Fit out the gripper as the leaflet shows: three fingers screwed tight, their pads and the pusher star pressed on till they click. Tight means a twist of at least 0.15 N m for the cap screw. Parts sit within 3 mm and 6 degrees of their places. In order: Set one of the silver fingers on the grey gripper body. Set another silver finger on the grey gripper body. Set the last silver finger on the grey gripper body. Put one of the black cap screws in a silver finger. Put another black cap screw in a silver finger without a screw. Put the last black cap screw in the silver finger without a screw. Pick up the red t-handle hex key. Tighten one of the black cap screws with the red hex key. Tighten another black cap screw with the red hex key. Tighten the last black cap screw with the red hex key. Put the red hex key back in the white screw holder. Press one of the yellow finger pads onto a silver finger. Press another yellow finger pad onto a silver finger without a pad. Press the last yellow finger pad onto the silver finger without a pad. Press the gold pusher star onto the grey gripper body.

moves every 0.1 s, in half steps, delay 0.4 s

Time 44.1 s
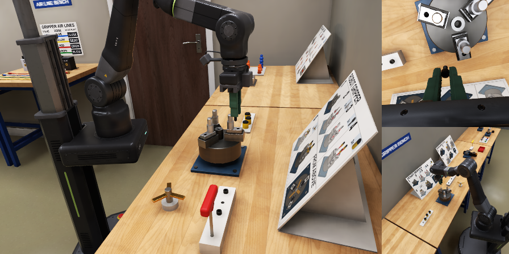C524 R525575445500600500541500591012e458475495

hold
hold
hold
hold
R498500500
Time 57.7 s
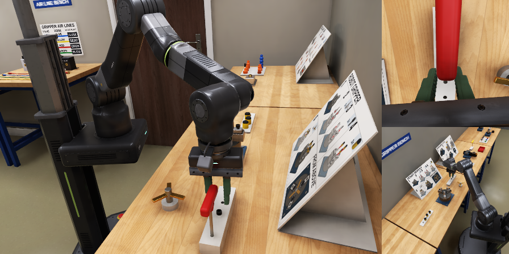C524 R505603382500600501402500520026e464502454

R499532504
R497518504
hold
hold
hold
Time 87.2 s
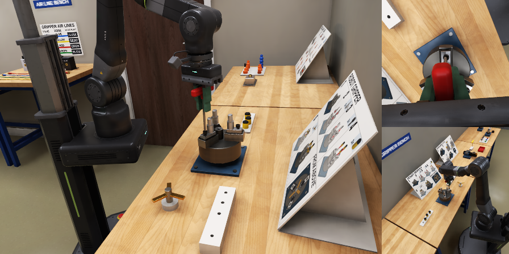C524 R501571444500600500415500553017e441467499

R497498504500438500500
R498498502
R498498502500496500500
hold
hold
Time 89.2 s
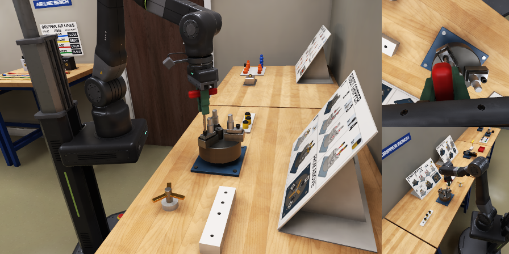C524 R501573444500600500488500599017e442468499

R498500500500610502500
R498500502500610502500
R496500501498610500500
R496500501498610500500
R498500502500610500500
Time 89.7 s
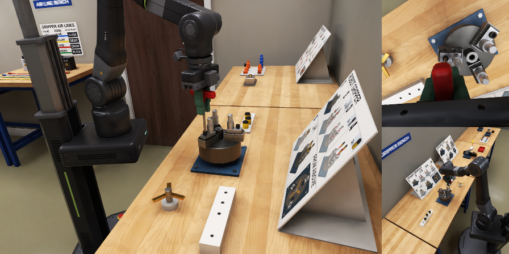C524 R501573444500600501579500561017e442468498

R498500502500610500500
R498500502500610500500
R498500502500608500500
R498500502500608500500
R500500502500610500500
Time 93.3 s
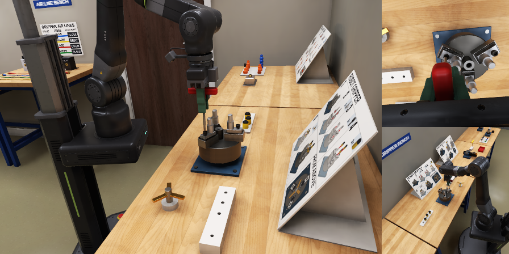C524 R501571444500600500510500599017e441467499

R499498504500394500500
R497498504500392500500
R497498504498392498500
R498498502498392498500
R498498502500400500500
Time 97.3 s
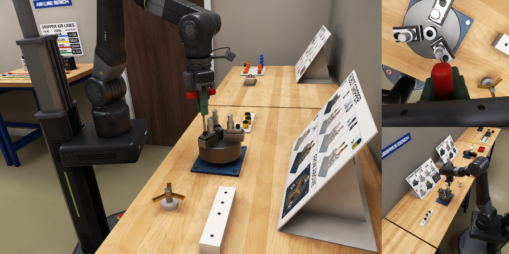C524 R500573445500600500506500400017e442467499

hold
R498492502500488500500
R498486502500472500500
R498486502498440500500
R496494501498408500500
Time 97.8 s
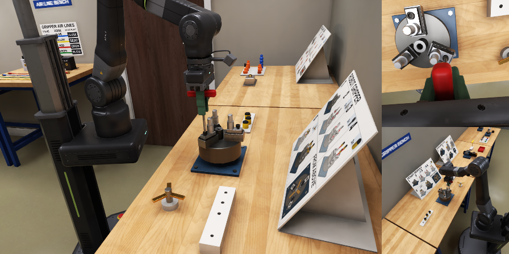C524 R500573445500600500467500406017e442468499

R498498500500394500500
R498500500500394500500
R498500500500394500500
R498498502500392500500
R498498502500392500500
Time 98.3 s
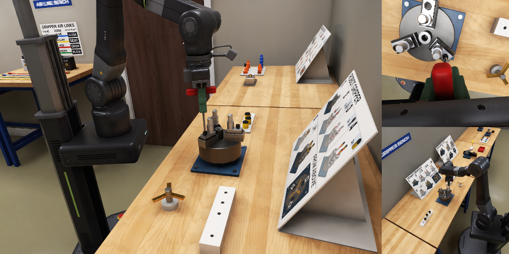C524 R500571445500600500520500402017e441467499

R498498502500394500500
R500498500500394500500
R500498500500392500500
R500498502500392500500
R500498502500392500500
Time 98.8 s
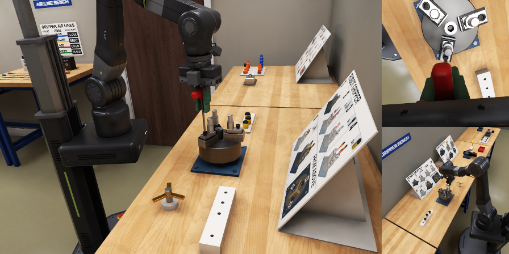C524 R500571444500600500594500465017e441467499

R500498502498392500500
R500498502498392500500
R500498502500392500500
R500500502500394500500
R498500502500394500500
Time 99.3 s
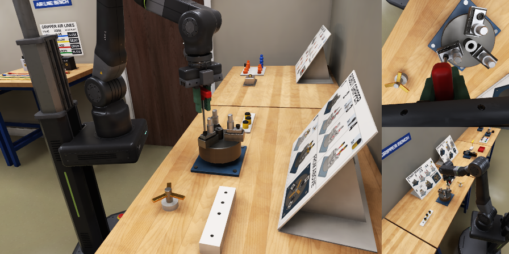C524 R500571444500600500579500561017e441467499

R498498502498392500500
R500498502498392500500
R499498504500392500500
R499498504500392500500
R498498502500392500500
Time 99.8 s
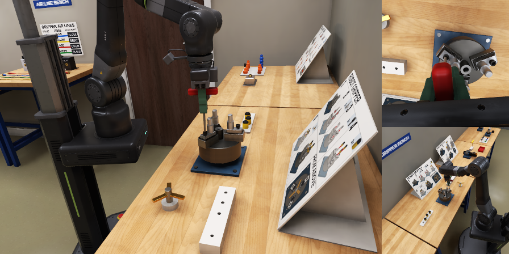C524 R501571444500600500490500599017e441467499

R498498502500392500500
R498498502500394498500
R497498504498394498500
R497498504498400500500
R497498504500436500500
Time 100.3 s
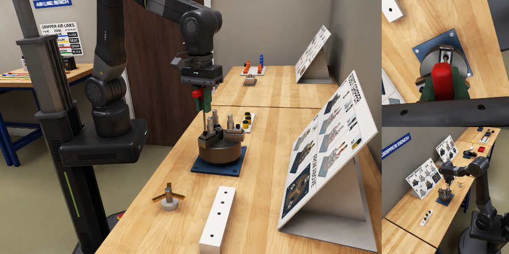C524 R501571444499600500410499543017e442467499

hold
hold
hold
R500504502
R500510500500506500500
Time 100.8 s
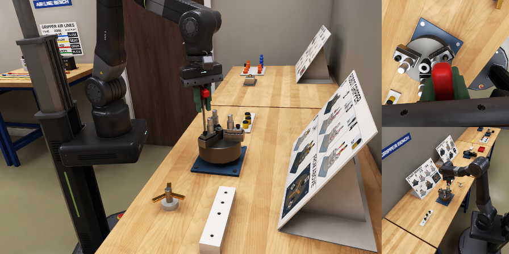C524 R501571445500600500406500467017e441467499

R500508500500544500500
R500502500498584500500
R500500500498602500500
R500500500500606500500
R500500500500608500500
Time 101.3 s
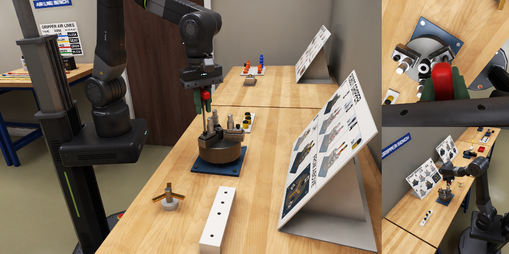C524 R501573445500600501402500481017e442468499

R500500500500608500500
R498500500498606500500
R498500500498606500500
R498500500500606500500
R498500498500606500500
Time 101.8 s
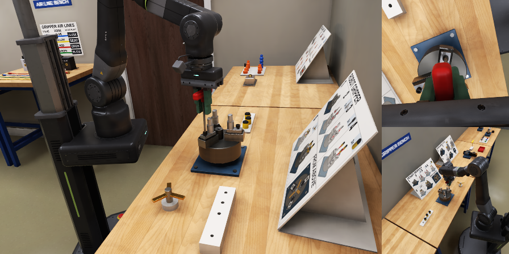C524 R501573445500600500430499572017e442468499

R498500500500606500500
R498500500500608500500
R498500500500608500500
R498500500500606500500
R498500500498606500500
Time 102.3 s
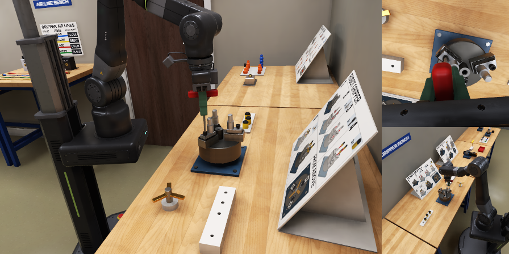C524 R501573444500600501523499597017e442468498

R498500502498606500500
R498500502500606500500
R498498500500606500500
R498498502500608500500
R498498502500608500500
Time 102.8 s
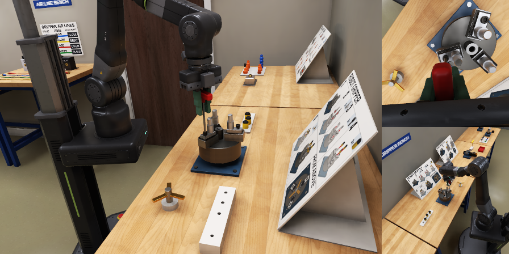C524 R500573444500600500595500533017e442468499

R498498502500606500500
R500498502500606500500
R500498502500608500500
R500498502500602500500
R498498502500564500500
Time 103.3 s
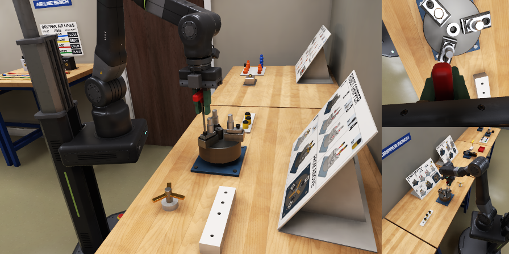C524 R500573444500600501578500438017e442467499

R498498502500526500500
hold
R498498502500506498500
hold
R498498502500504498500
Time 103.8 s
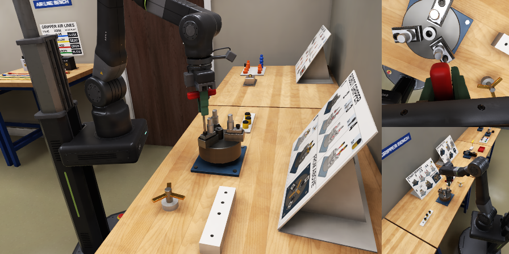C524 R500573444500600500523500403018e442468499

R498498502500490498500
R496498501500478498500
R496490501500484500500
R496480501500490500500
R495478507498476500500
R490486513498454500500
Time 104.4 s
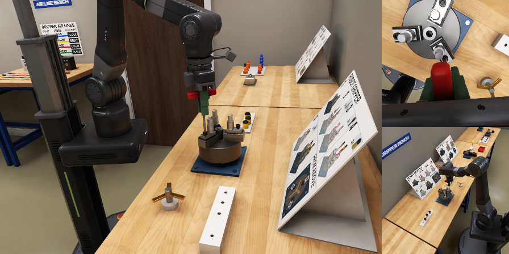C524 R500573444501600500531500405017e442467499

R485490520500430502500
R480490526500412502500
R478492531500404500500
R478494531500402500500
R478496531500402500500
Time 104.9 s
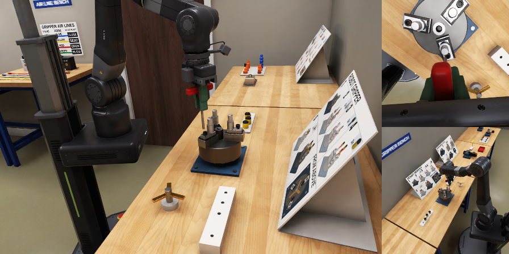C524 R499569447500600500562500421017e438466501

R480496532500400500500
R482496532500400500500
R484496532500402500500
R485496534500402500500
R487496535500400502500
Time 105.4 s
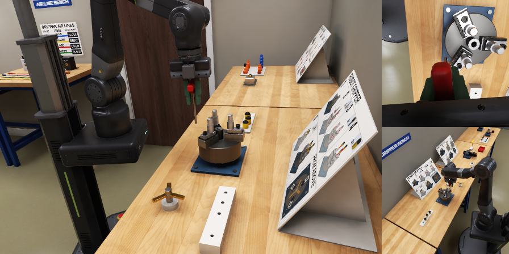C524 R493568455500600500600500502017e431464507

R493496535500400500500
R497498536500402500500
R508498533500402500500
R518500529500400500500
R526500520500400500500
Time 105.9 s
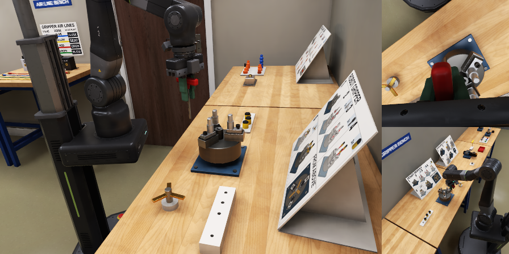C524 R490568464500600500557500582017e426462511

R531500512500402500500
R533500508500402500500
R534502504500402498500
R534502501500400498500
R534500499498400498500
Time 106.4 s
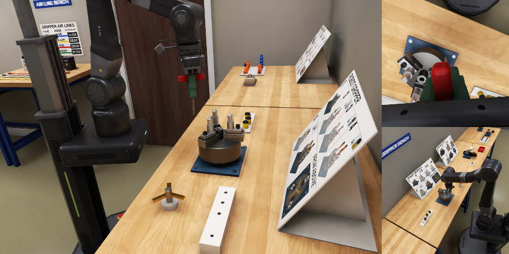C524 R495568470499600500468500595017e427462512

R535502497498404500500
R531504496500408500500
R523506497500426500500
R514506498500446498500
R506504499500470498500
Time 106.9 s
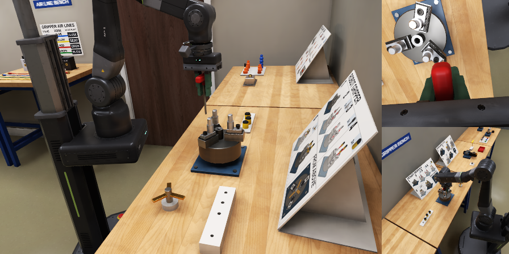C524 R505568470500600500405500531017e435464510

hold
hold
hold
R498500502
R498504502
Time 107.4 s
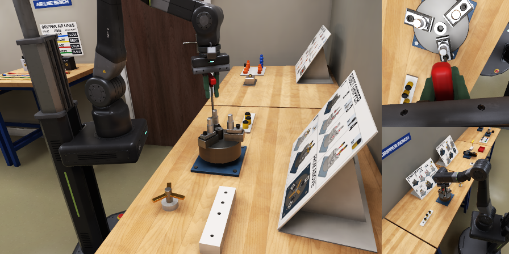C524 R509570469500600500401500489017e439465509

R498508502
R500510502
R500506502
hold
R498500502500500500500
hold
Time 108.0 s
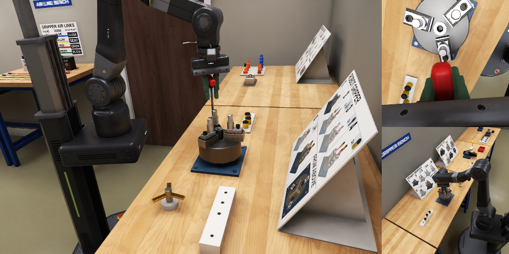C524 R508572469500600500401500489017e439465509

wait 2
R500500500500546500500
R500500500500592500500
R500500500500608500500
R498500500500608500500
R498500500500608500500
R498500500500608500500
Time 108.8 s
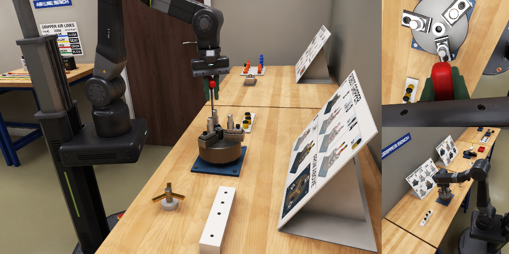C524 R508572469500600500401500512017e440465509

R498500500500608500500
R498500500500610500500
R498500500500610500500
R498500500500608500500
R498500500500608500500
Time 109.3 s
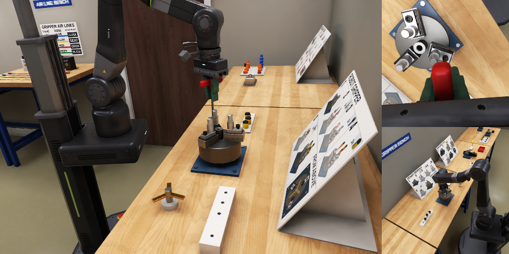C524 R509572469500600500459500591017e440465509

R498500502502610500500
R498500502502610500500
R498500502500608500500
R498500502500608500500
R498500502502608500500
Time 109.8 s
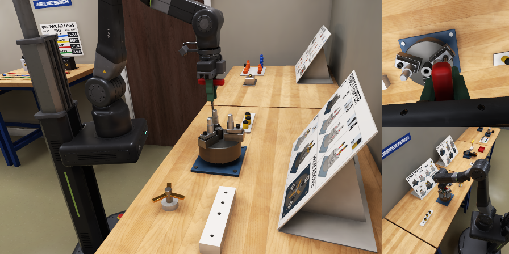C524 R508572469500600500557500582017e440465508

R498500502502610500500
R498500502500610500500
R498500502500608500500
R498500502502608500500
R498500502502610500500
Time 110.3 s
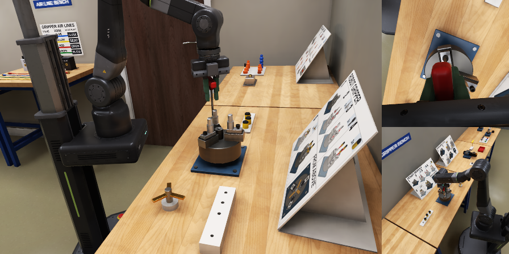C524 R508572469500600500600500494017e440465508

R500500502500610500500
R500500502500608500500
R500500502500600500500
R500500502500564500500
hold
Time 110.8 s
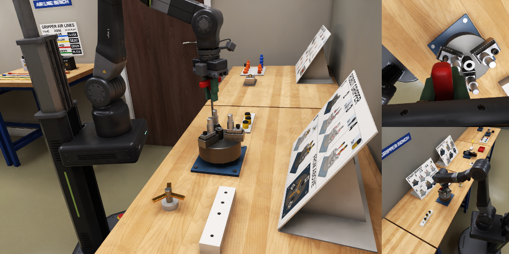C524 R508572469500600500546500411017e440465509

hold
R498500502500500498500
hold
hold
R500492502500490500500
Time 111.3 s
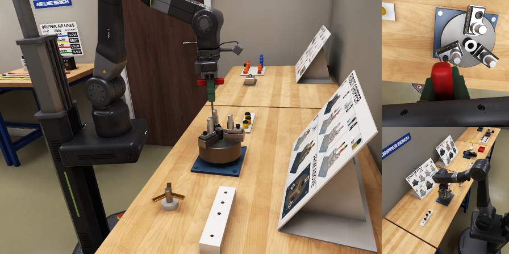C524 R508572469500600500489500401017e440465509

R500486502500472500500
R498486500500438500500
R498494500500410500500
R498498500500396500500
R500500500500394500500
